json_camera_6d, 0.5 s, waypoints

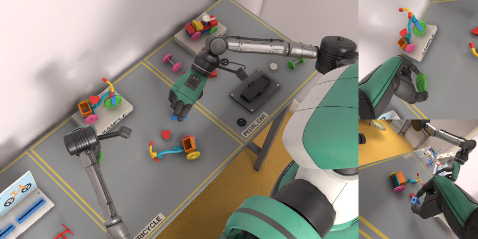R 10 -12 1422, -27 62 74, -47 58 -66, 8, tips 15 29 124, 16 59 126, 6 44 67, -10 40 59, -21 40 53. L -227 97 1344, 3 66 75, 26 72 -64, 34, tips 15 -11 124, 15 -76 125, 6 -44 64, -10 -41 57, -22 -41 52. Base. Camera 1277, 6 -51 -86
{"right": {"position": [0.010, -0.012, 1.422], "rotation": [0.839, 0.525, -0.140, -0.474, 0.581, -0.661], "gripper": 0.008, "thumb": [0.015, 0.029, 0.124], "index": [0.016, 0.059, 0.126], "middle": [0.006, 0.044, 0.067], "ring": [-0.010, 0.040, 0.059], "little": [-0.021, 0.040, 0.053]}, "left": {"position": [-0.227, 0.097, 1.344], "rotation": [0.966, -0.211, 0.149, 0.257, 0.722, -0.642], "gripper": 0.034, "thumb": [0.015, -0.011, 0.124], "index": [0.015, -0.076, 0.125], "middle": [0.006, -0.044, 0.064], "ring": [-0.010, -0.041, 0.057], "little": [-0.022, -0.041, 0.052]}, "base": [0.000, 0.000, 0.000]}

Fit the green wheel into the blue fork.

{"right": {"position": [-0.047, 0.016, 1.372], "rotation": [0.608, 0.426, -0.670, -0.793, 0.293, -0.534], "gripper": 0.000, "thumb": [0.016, 0.037, 0.123], "index": [0.017, 0.051, 0.124], "middle": [0.006, 0.044, 0.064], "ring": [-0.010, 0.042, 0.057], "little": [-0.021, 0.040, 0.052]}, "left": {"position": [-0.159, 0.100, 1.348], "rotation": [0.759, -0.599, -0.256, 0.185, 0.575, -0.797], "gripper": 0.019, "thumb": [0.016, -0.029, 0.122], "index": [0.017, -0.059, 0.122], "middle": [0.006, -0.044, 0.063], "ring": [-0.011, -0.042, 0.057], "little": [-0.021, -0.041, 0.051]}, "base": [0.000, 0.000, 0.000]}
